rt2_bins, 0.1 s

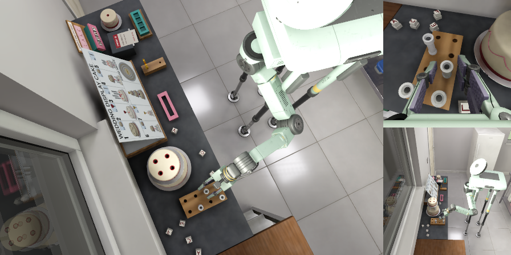R 556 490 80, 66 29 -70, 40 -92 0, 40. Base. Camera 610 451 1287, -5 -21 -98, -97 25 0

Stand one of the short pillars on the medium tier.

0 128 128 128 128 128 128 229 128 128 128
